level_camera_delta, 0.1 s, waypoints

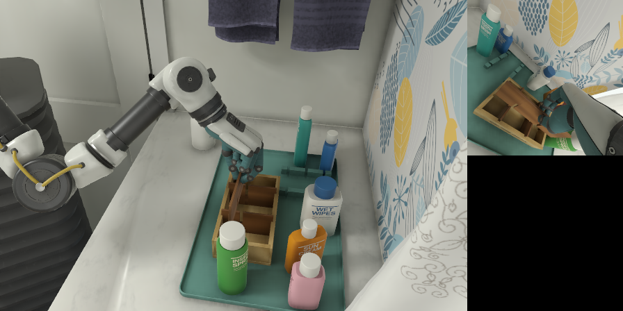R 18 521 593, -3 99 -14, 99 1 -16, 0, tips 15 38 124, 23 54 125, 6 53 125, -10 42 56, -22 41 51. Base. Camera 674, 0 62 78, 100 -1 0

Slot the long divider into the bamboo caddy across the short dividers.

R507503501501500499500t502515494i498492497m499492496r500500500l500500500 B500500500
